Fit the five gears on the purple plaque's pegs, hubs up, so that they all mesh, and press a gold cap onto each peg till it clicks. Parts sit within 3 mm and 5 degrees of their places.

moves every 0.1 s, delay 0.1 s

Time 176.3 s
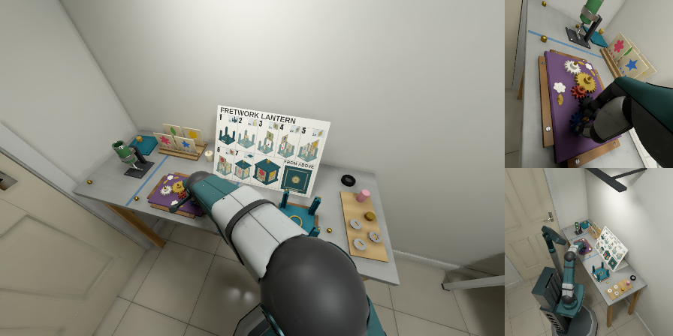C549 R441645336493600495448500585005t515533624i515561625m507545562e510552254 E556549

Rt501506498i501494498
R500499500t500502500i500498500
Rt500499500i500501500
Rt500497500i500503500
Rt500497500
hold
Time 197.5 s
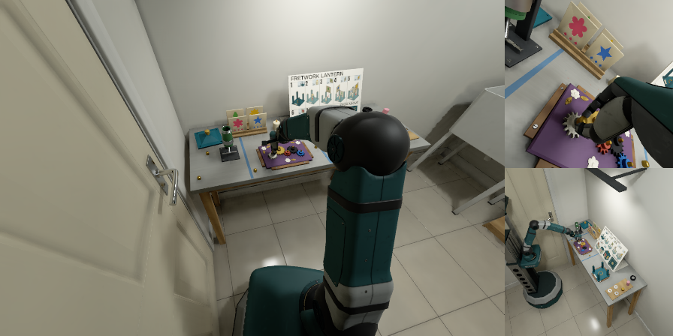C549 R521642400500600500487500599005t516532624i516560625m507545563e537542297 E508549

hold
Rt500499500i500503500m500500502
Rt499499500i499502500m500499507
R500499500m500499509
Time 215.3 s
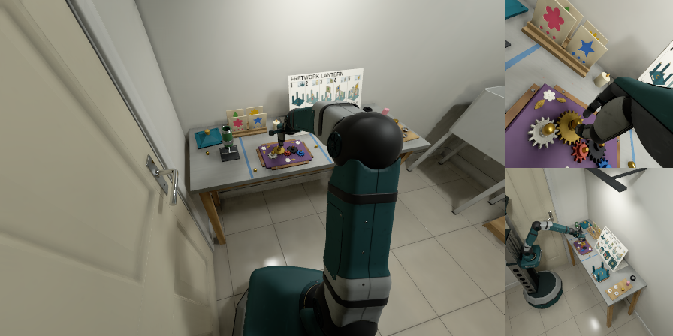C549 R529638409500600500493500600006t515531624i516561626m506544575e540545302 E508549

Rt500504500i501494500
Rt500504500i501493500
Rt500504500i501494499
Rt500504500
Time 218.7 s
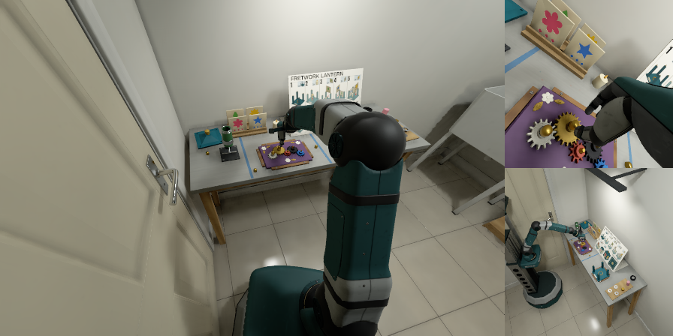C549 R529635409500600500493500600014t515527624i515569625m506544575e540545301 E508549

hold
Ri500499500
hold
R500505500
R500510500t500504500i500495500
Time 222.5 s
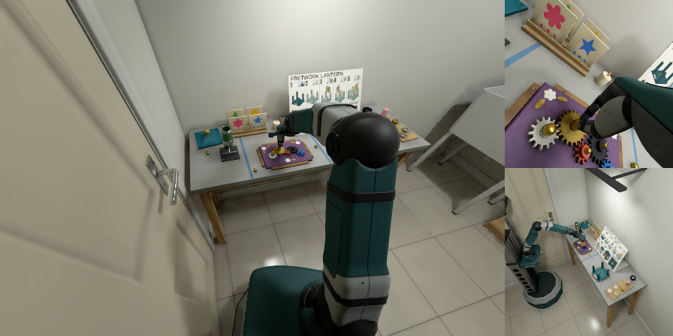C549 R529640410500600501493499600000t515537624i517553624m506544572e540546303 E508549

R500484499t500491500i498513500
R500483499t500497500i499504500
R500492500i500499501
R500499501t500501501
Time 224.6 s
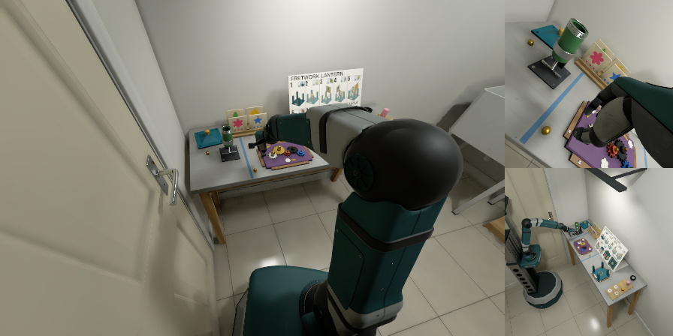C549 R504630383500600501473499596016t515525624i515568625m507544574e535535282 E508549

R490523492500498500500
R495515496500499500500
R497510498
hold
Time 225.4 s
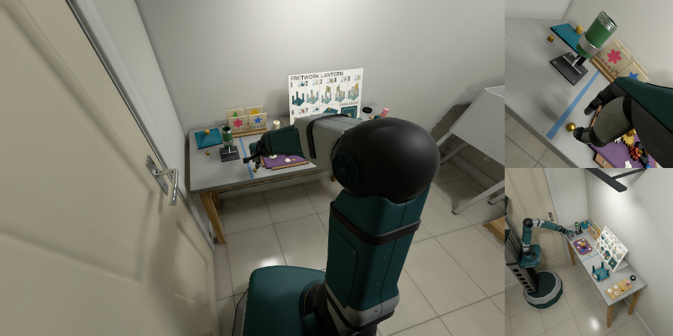C549 R499640379500600500470500595016t515525624i515568625m507544574e533536284 E508549

R500521500t500501500i500499500m500500501
R500520500t500505499i500496499m500500499
R500515500t501508498i501493498m500500497
R501510500t500499500i500501500m499500500
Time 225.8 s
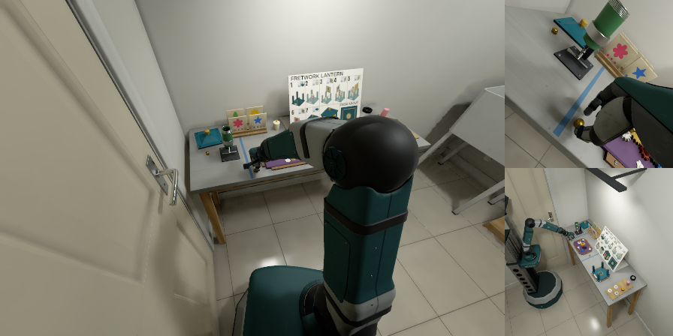C549 R499649379500600500470500595008t515531623i516564624m507544573e532539289 E508549

R500505500t500502500i500499500m499500500
R500502499t499496501i499505501m500500502
Rt500502500i500498500m501500500
Rt500505499i500496499m500500497
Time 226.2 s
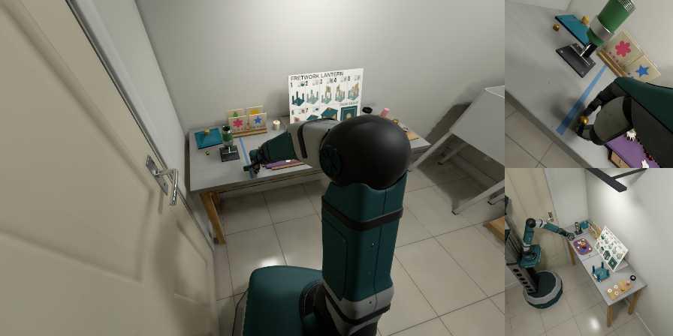C549 R499650379500600500470500595009t515531624i516565624m506544573e531539290 E508549

Rt500503501i499499501m500500501
Ri499500501
Rt500498501i500502501
Rt500506499i501494499m500500499
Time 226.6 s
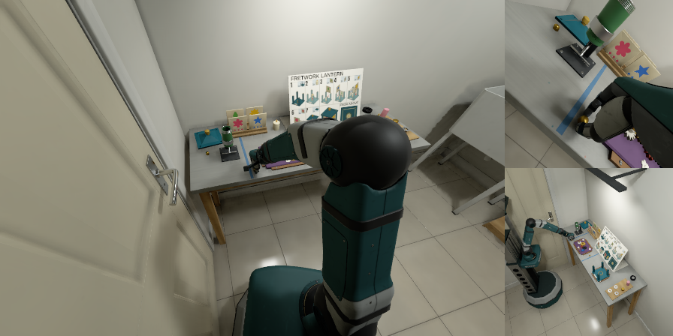C549 R499650379500600500470500595006t515533624i515564625m506544574e531539290 E508549

Rt501511497i502489497m500500497
Rt500504500i500497500m500500501
Rt500502500i500499500m500500501
Rt500506498i500494498m500500499
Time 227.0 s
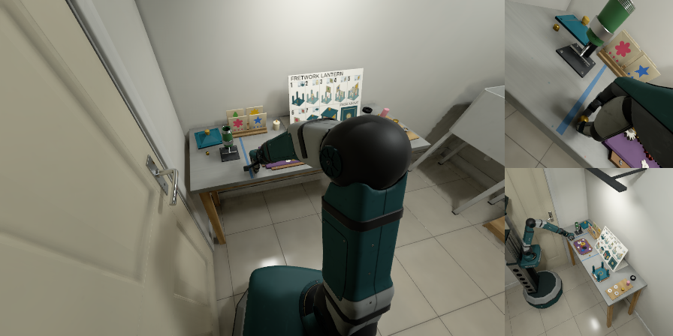C549 R499650379500600500470500595003t515535624i516563625m506543573e531539290 E508549

Rt501510496i501490496m500500497
Ri501490497m500500497
Rt501511496i502490497m500500497
Rt501511497m500500497
Rm500500497
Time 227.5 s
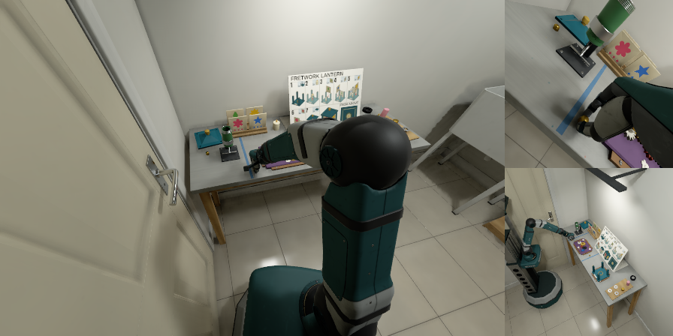C549 R499650379500600500470500595002t515536624i515562625m507544570e531539290 E508549

Rm500500497
R500498500
R500491500m500500497
R501482501
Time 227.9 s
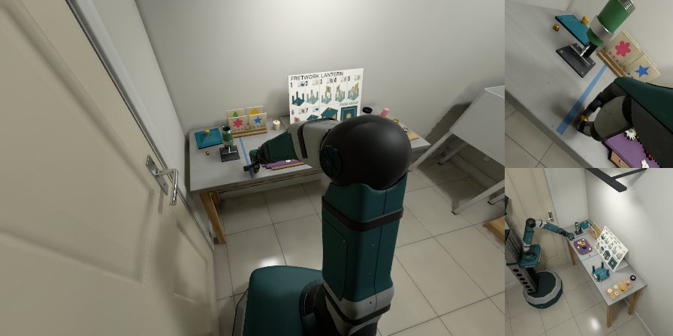C549 R499650379500600500470500595002t515536624i516562625m507544566e532539289 E508549

R505471503500501500500
R510465506500502500500m500501498
R520466512500505500500
R530472518500507500500
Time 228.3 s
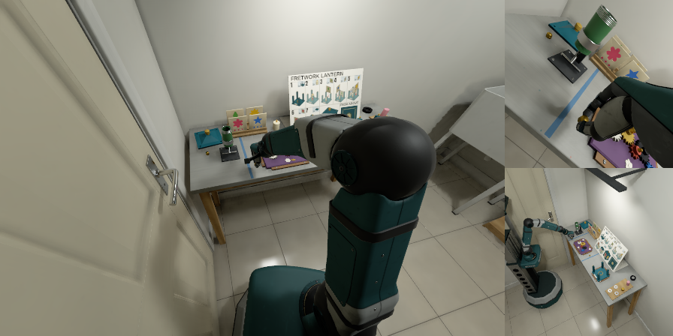C549 R501640380500600500471500596002t515536624i516562625m507544564e534536284 E508549

R538483523500509500500
R542491525500509500500
R543497525500509500500
R544499525500509500500
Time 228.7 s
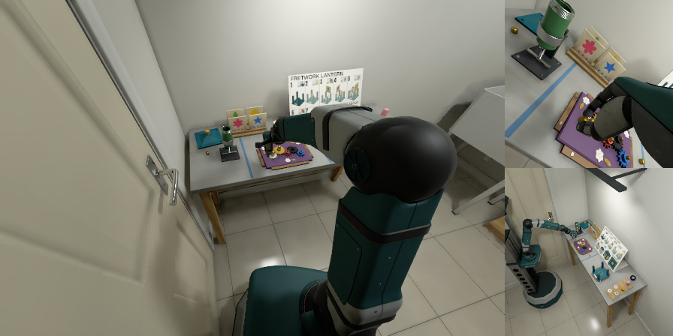C549 R515632388500600500483500598002t515536624i516562625m507545563e537536285 E508549

R543501524500509500500
R540503523500508500500
R533505519500506500500
R525506514501504499500
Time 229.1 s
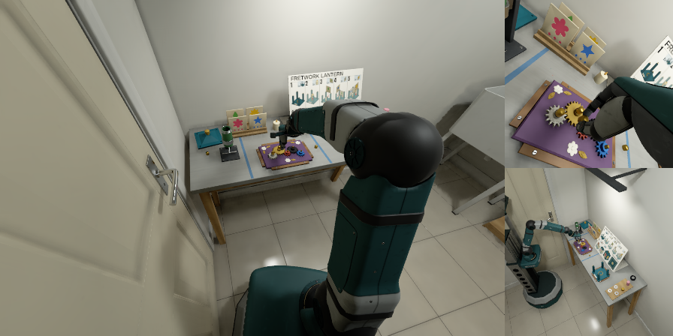C549 R533632399500600499496501600002t515536624i516562625m507545563e542540293 E508549

R516506508501502499500
R509506504
R505504502500501500500
R503502501
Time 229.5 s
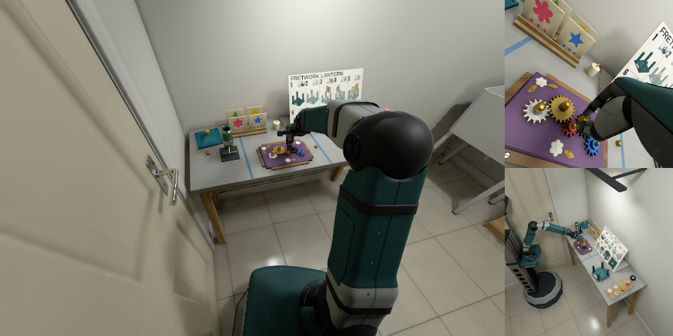C549 R538634402500600500499500600002t515536624i516562625m507545563e543541295 E508549

hold
hold
hold
R500508500
R500516500
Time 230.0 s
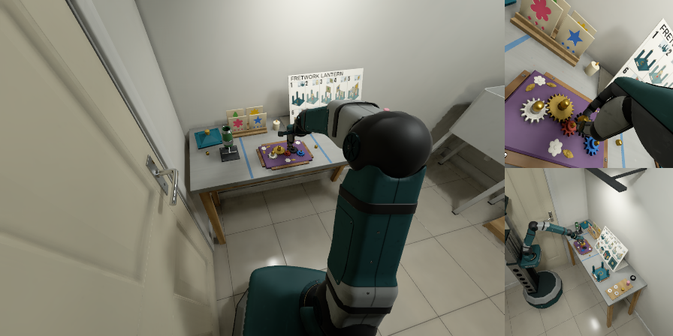C549 R539635403500600500500500600002t515536624i516562625m507545563e543541296 E508549

R500518500
R500513499
R500506499
hold
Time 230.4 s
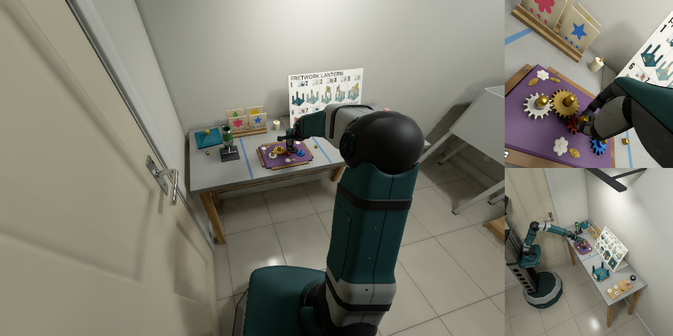C549 R539641402500600500499500600002t515536624i516562625m507545563e543543298 E508549

R500501500
hold
Rt502508498i501492498
Rt500503499i500497499
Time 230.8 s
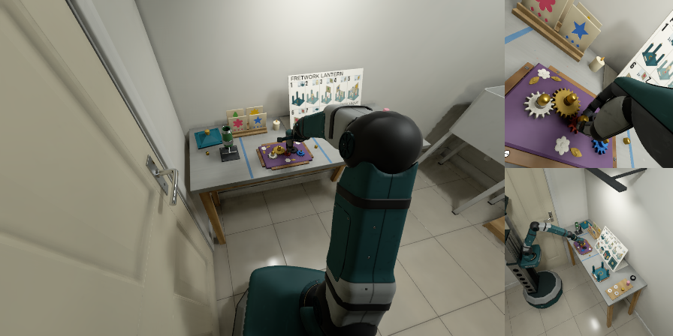C549 R539642402500600500499500600002t515536624i516562625m507545563e543543298 E508549

Rt500499500i500501500
Rt500497500i500503500
hold
hold
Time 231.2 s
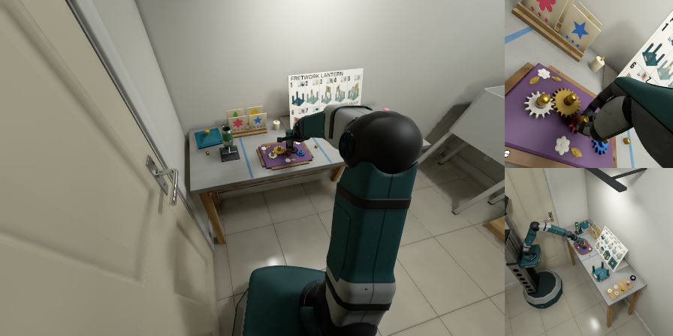C549 R539642402500600500499500600005t515534624i516564625m507545563e543543298 E508549

R501499500t500496500m500499502
R501495502t500496500i500499500m500499506
R501491503t500496500m500498507
R500491502i499500500m500499507
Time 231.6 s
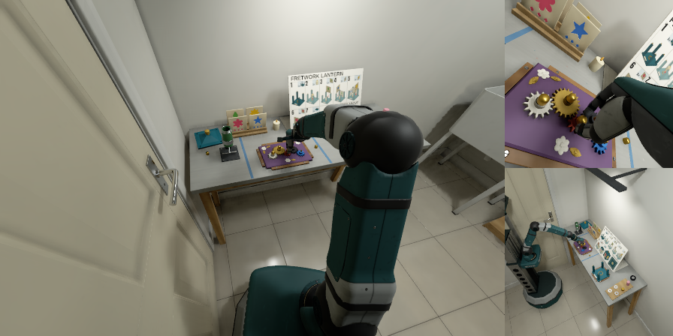C549 R539641403500600500500500600009t515531624i516565625m507544565e543543298 E508549

R500494500m500500505
hold
hold
R500499500t500504500i500496500m499501502
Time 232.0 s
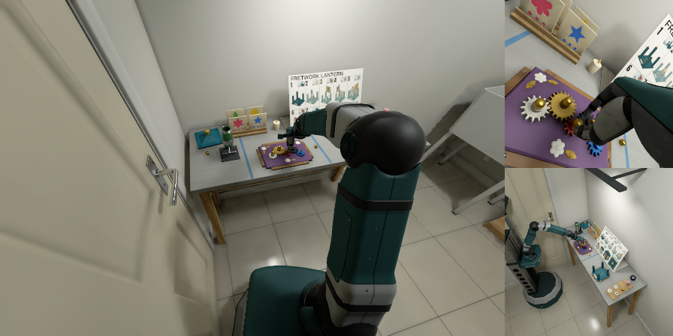C549 R539638403500600500500500600010t515529624i515565625m507543572e543542297 E508549

hold
Rt500504500
Rt500504500i501496500
hold
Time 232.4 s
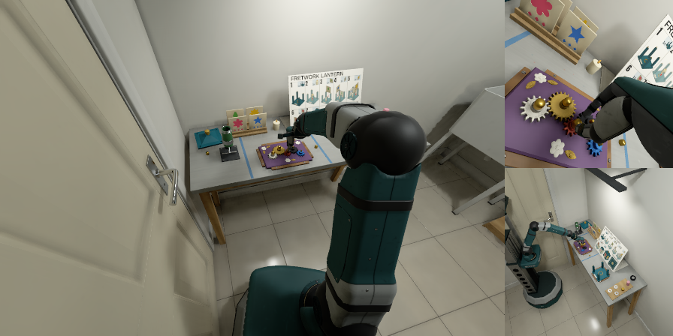C549 R539638403500600500500500600005t515533624i515562625m506544574e543542297 E508549

Rt499503500i500496500
Rt500504500i500496500
Rt500504500i500496500
Rt500504500i500496500
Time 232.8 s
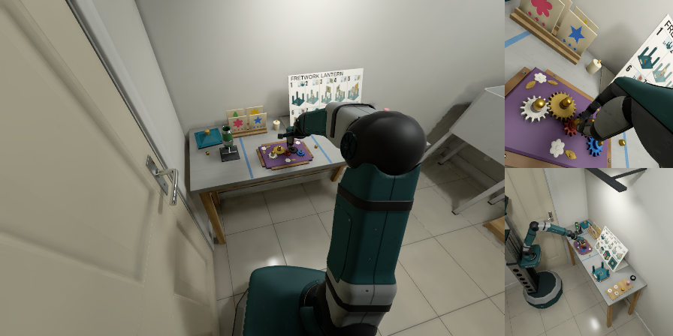C549 R539638403500600500500500600000t515536624i516558625m506544574e543542297 E508549

Rt500504500i501496500
Rt500504500i501496500
Rt500501500i500497500
R501501500t500505498i500494498m500500499
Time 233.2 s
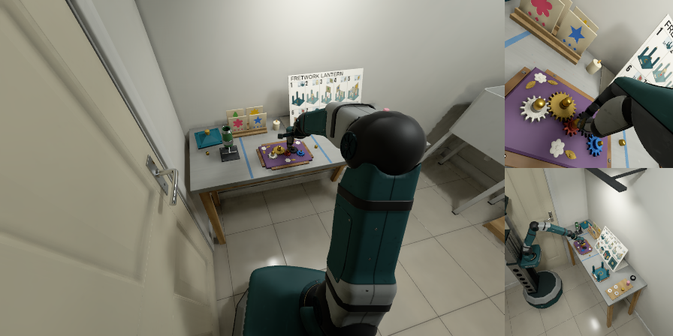C549 R539638403500600500500500600000t515540625i517554626m506544574e543542297 E508549

R501504500t501512495i502487495m500500497
R500507500t501513495
R500508500t500504499i500497499m500500497
R500509500t501506498i501494498m500500497
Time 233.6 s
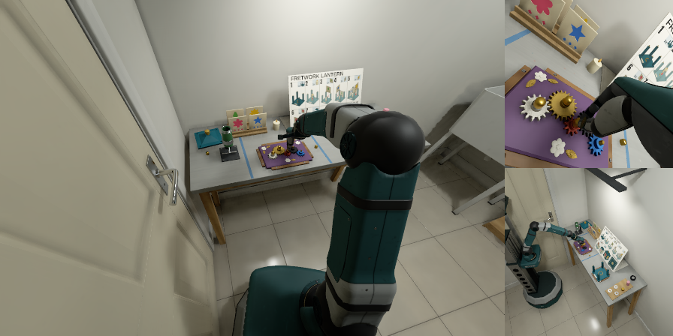C549 R539639403500600500500500600000t515542624i517551625m506544572e543543298 E508549

Rm501500497
R500508499
Rt501507498
hold
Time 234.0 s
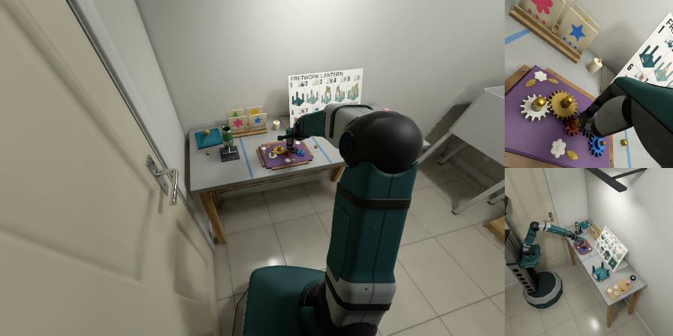C549 R539640404500600501500499600000t515541624i517551625m507544569e543543299 E508549

R500506499
R500497499t500501499i500500499m500499502
R502486500t500492500i499509500m499499504
R511477504500502500500t500485500i498515500m499500505
R523475509500505500500t500485501i498515501m500500502
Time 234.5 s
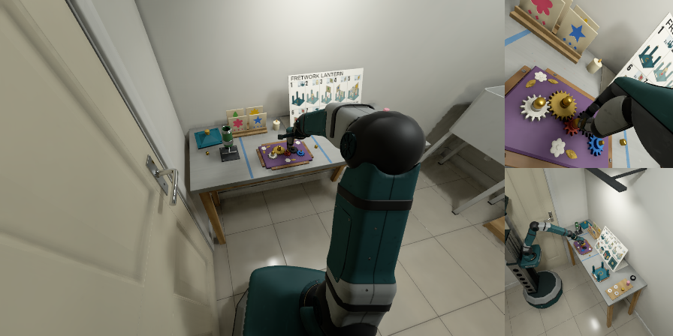C549 R539638403500600500500500600000t515540624i516553625m507543570e543542297 E508549

R538485516500507500500i499510500m500500502
R549495520500509500500t500496500
R555501521500510500500
R555502521500509500500i500501500
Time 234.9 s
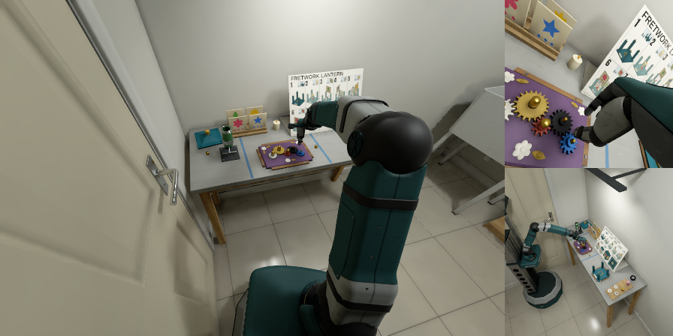C549 R555631410500600500511500599015t515526624i515568625m506543574e549545301 E508549

R551505520501508500500
R545510517501507499500
R532516511
R519520506500502500500
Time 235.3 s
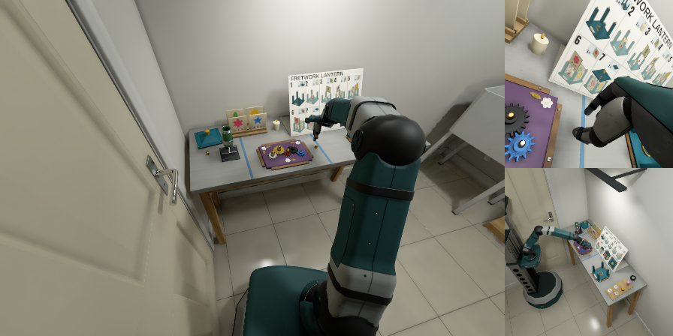C549 R573633417500600500521500598015t515526624i515568625m506543574e554550307 E508549

R510516503500502500500
R506510501
R502505500
hold
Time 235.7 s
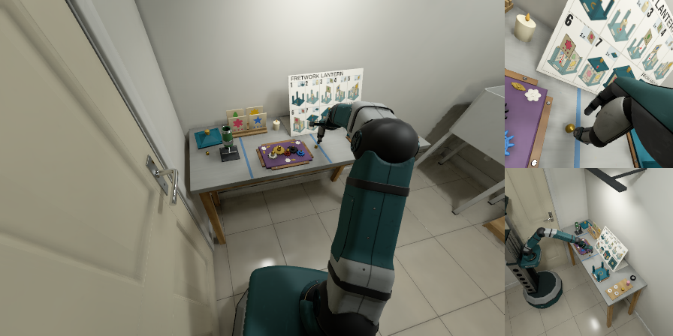C549 R578640419500600500523500597015t515526624i515568625m506543574e557554311 E508549

R500500500
hold
R500501500t500503500i500497500
R500508500
R500516499
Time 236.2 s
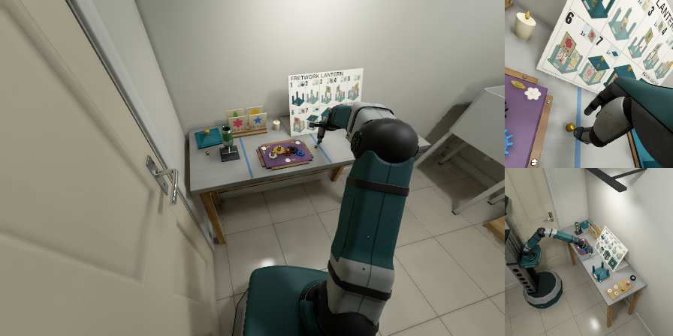C549 R578641419500600500523500597012t515528624i515566625m506543574e557554311 E508549

R500520499t500503499i500497499
R500520499t500499500i500501500
R500515500t500503499i500496499
R500510500t501507499i501493499m500500497
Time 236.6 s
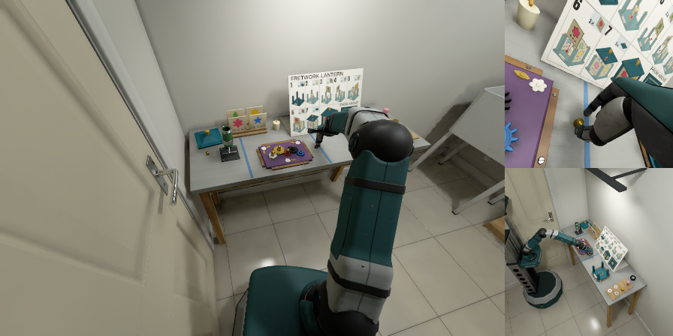C549 R578649419500600500523500597010t515529624i515565625m506543574e557556313 E508549

R500505500t501510497i501489497
Rt501509498m500500497
Ri501494498m500500497
Ri501494499m500500497
Ri501493498m500500497
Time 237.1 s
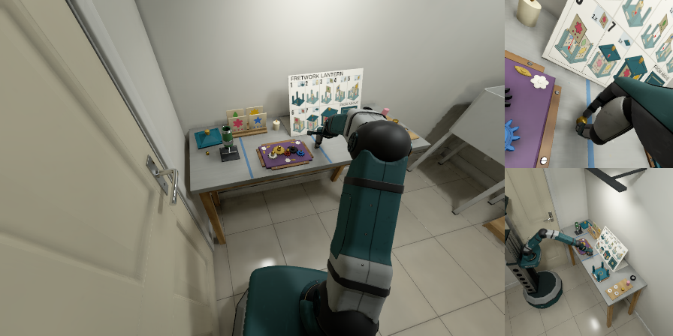C549 R578650419500600500523500597003t516533623i516560624m506543570e557557314 E508549

Rt501507498m500500497
Rt501508498i501492498m500500497
hold
Rm500500497
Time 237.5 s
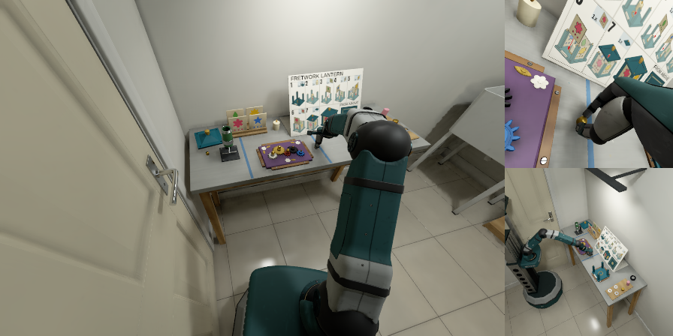C549 R578650419500600500523500597003t516534623i516560624m506543566e557557314 E508549

hold
R500496500
R500488500t500509498i501491497m500501499
R498477500
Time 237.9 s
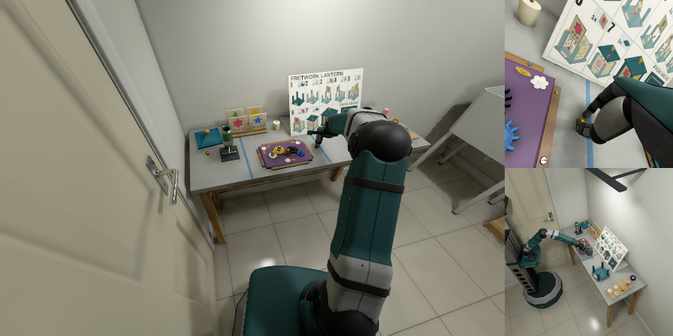C549 R578648419500600500523500597003t516534623i516560625m507544564e557556313 E508549

R495467499501499500500
R487464496500498500500
R476467493500496500500
R466476491500494500500t501510497m500501499
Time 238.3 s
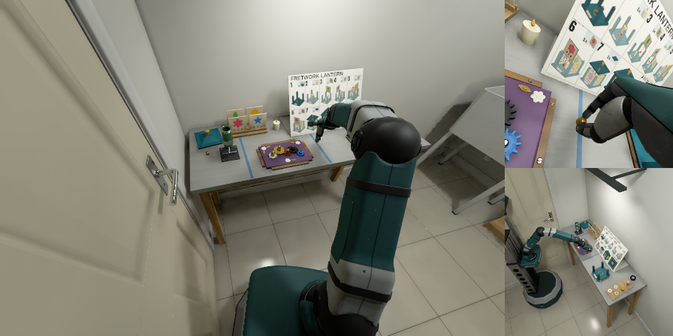C549 R575636418500600500521500598003t515534624i516559624m507544563e555552309 E508549

R459487489500493500500
R456496489500493500500
R456500489499493500500
R461502491499493500500
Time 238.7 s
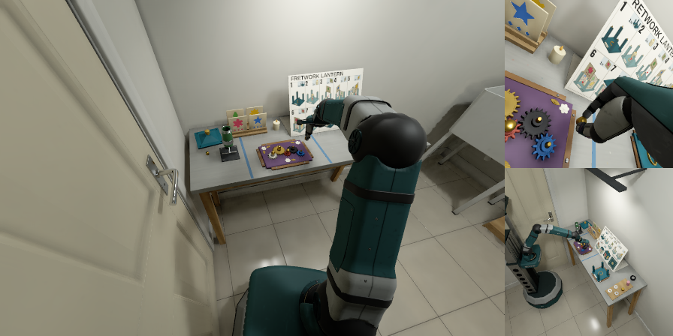C549 R558631413500600501512499599003t515534624i516559624m507545562e550546303 E508549

R469505493500495500500
R479507495500497500500
R487507497
R493505499500499500500
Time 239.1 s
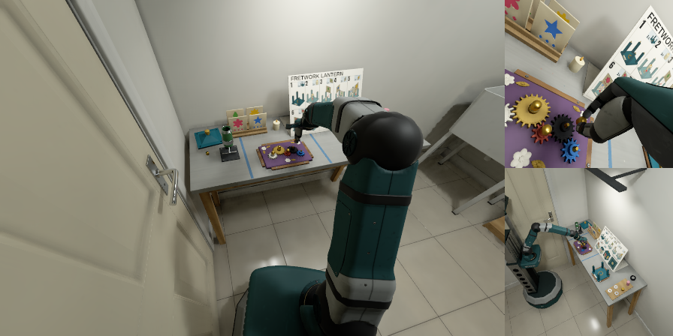C549 R548634410500600500505500600003t515534624i516559624m507545562e546545301 E508549

hold
R498501499
hold
hold
